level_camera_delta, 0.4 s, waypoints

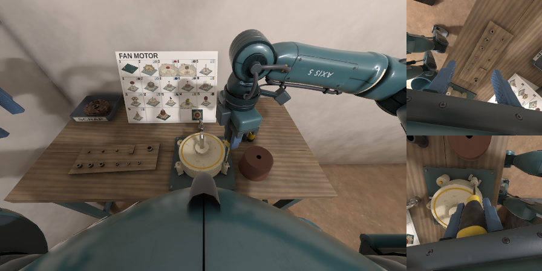R 75 302 242, 0 100 -1, 28 -1 -96, 29. L -389 195 206, 0 100 1, -33 -1 94, 62. Base. Head 0 50. Camera 493, 0 77 64, 100 0 0

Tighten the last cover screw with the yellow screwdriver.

R501499499499391500472 L500500500500499500500 B500500500 E501500
